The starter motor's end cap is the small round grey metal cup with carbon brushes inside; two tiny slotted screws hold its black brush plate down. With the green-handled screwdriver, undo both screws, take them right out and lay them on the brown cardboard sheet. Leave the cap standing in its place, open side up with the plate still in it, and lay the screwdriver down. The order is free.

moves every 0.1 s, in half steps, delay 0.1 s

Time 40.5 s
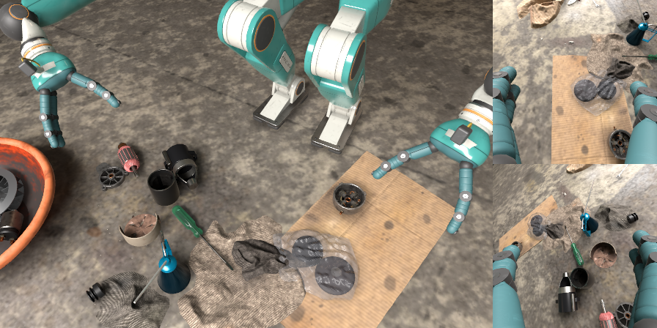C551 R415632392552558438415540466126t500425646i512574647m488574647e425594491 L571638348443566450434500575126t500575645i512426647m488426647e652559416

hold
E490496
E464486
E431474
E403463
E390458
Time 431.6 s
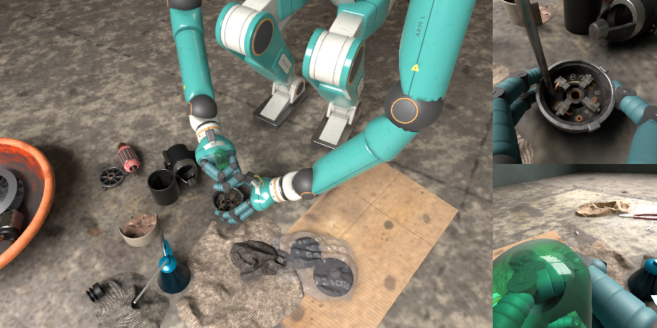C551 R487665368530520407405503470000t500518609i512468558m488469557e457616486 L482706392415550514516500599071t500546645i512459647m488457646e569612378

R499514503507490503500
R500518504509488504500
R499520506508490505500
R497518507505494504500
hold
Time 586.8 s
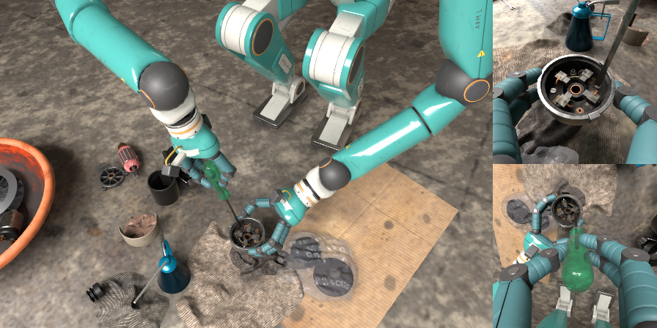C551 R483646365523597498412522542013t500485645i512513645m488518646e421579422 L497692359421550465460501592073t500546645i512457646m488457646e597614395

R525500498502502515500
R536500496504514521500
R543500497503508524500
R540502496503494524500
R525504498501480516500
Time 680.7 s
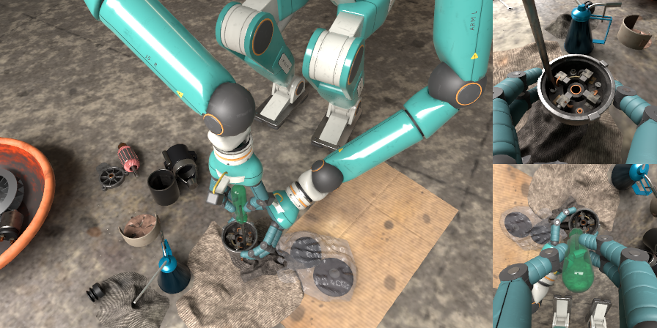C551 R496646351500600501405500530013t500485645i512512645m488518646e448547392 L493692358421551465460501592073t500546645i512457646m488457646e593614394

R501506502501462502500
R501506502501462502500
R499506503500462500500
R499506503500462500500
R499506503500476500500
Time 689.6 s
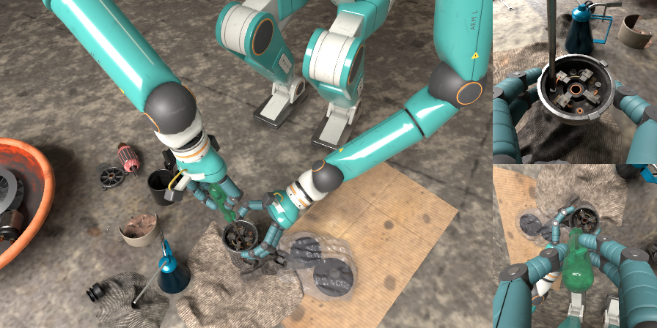C551 R486646353522597498414520547013t500485645i512512645m488518646e431547399 L493692358422551465460502592073t500546645i512457646m488457646e594614394

R509500499500494507500
R524500497501502513500
R536500494504514521500e563482465
R546500494504508526500e593466456
R543502494503494524500e600464460
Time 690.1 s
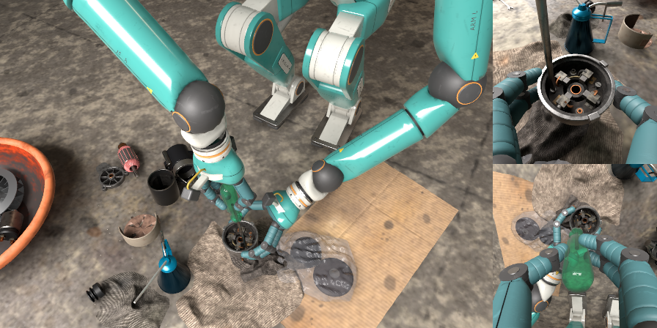C551 R493646352508600500413507549013t500485645i512512645m488518646e444542392 L493692358422551465460501592073t500546645i512457646m488457646e594614394

R526502496501478513500e568480476
R507504500500468504500e528492492
R500504500500462500500
R500504500500460500500
R501506502500462500500
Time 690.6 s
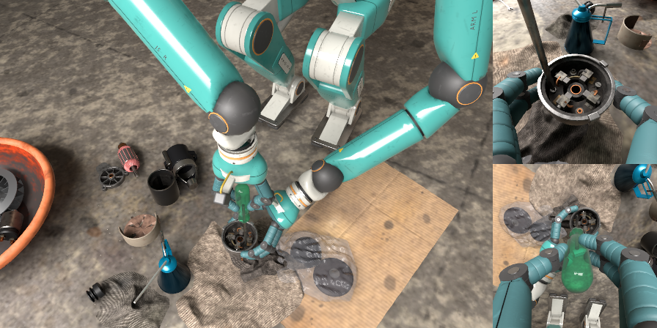C551 R496646351501600501403501523013t500485645i512512645m488518646e452539390 L493692358421551465460501592073t500546645i512457646m488457646e594614394

R501506502500464500500
R498504501500476500500
R498504501
hold
hold
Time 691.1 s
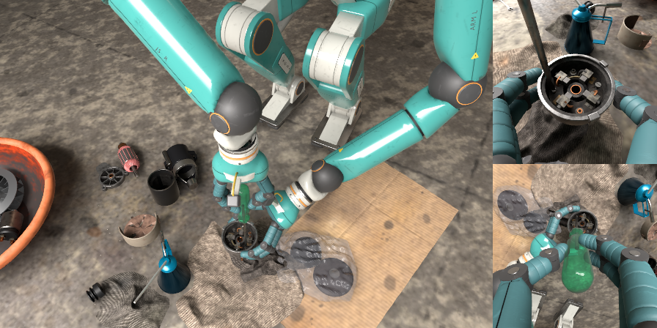C551 R496645351501600501400501505013t500485645i512512645m488518646e452540390 L493692358421551465460501592073t500546645i512457646m488457646e594614394

R501506502500456500500 L501498502500506500500
R502506503500410500500e498510501 L503498501500512500500
R500504504500394500500 L505498497498514501500
R500504504500392500500e498506501 L504498500498516501500
R499506503502392499500 L504500500499516498500
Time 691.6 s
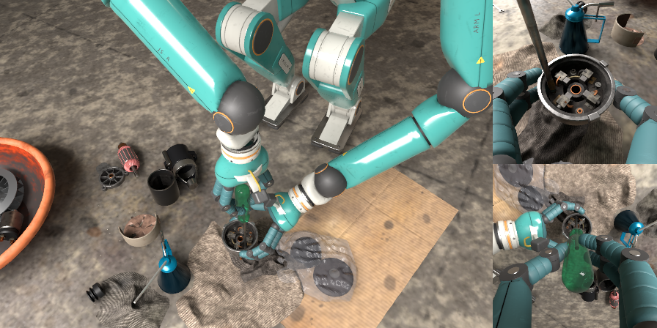C551 R497646352499600501428501430013t500485645i512512645m488518646e452541390 L493692358418551474471501596073t500546645i512457646m488457646e594611382

R499504503500392500500 L503498498499514498500
R499504503500390500500e498504501 L503498498499514498500
R500504504500390500500 L506498498500516500500
R498504504500392500500 L506498498500516500500
R498506504500392500500e496504500 L505498497499514498500
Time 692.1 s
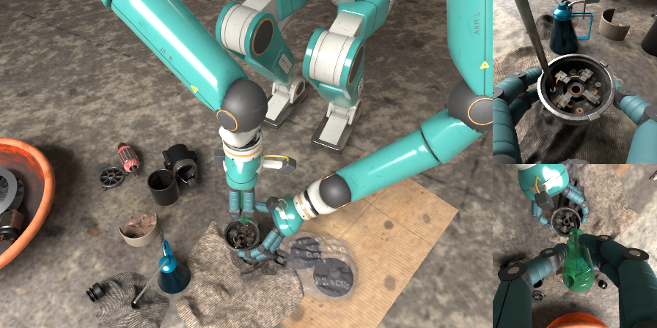C551 R497646352499600500521501402013t500485645i512512645m488518646e450543391 L494692358415551486484501599073t500546645i512457646m488457646e592605369

R498504504500390500500 L504498500498514501500
R497504502500392500500 L502498499498514501500
R497504502500392500500e496506500 L503498498499514498500
R498504501501392502500 L503498498499516498500
R498504501500392500500e497498502 L505498497500516500500
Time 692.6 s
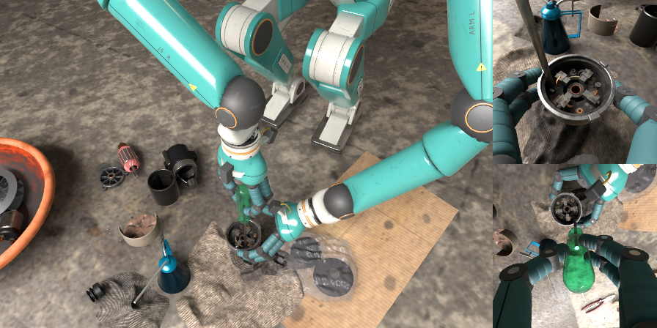C551 R496646353498600499594501465013t500485645i512512645m488518646e449543391 L495692358414551498498501600073t500546645i512457646m488457646e587601360

R496504500502392499500 L503498498500514500500
R496502500500390500500 L503496498498514501500
R497504499500392500500e494504502 L503498498500514500500
R497504499500392500500 L503498498499514498500
R498504497500390500500e497504502 L503498498497516499500
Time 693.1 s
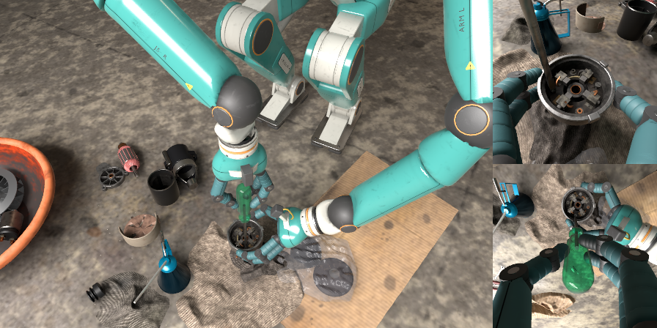C551 R496646352500600498585501553013t500485645i512512645m488518646e447543391 L496692358414551508510501600073t500546645i512457646m488457646e581596354

R499504498502390499500 L503498498498516501500
R499504498501392502500e498506501 L503498498500514500500
R497504499500392500500 L503498498500514500500
R499504498502392499500e498508501 L502498496500514500500
R499504498500392500500 L502498496499514498500
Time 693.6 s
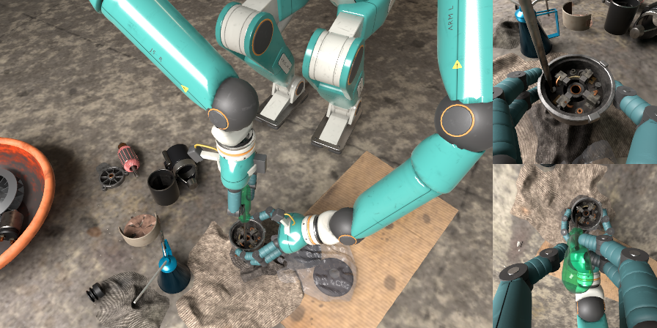C551 R495646352502600499500501600013t500485645i512512645m488518646e447544392 L497692358416551520523501597073t500546645i512457646m488457646e575594350

R502504499500398500500e504504500 L503498498497514499500
R500504500500436500500 L503498498498510501500
R500502500500476500500
R498496501
R498492501 L500498500
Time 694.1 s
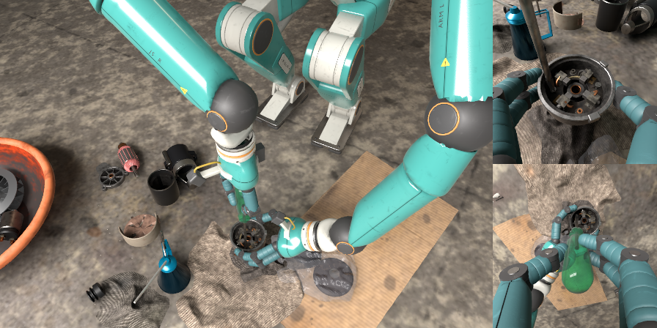C551 R496645352502600500453501588013t500485645i512512645m488518646e447544392 L497692358418550526530501595073t500546645i512457646m488457646e572593350

R500490500
R500492500500508500500 L503500501499498498500
R498496501500546500500t500528484m500474488 L501500502500494500500
R498498501500584500500e500492500 L498500501500490500500
R499498503500602500500 L497500499500486500500
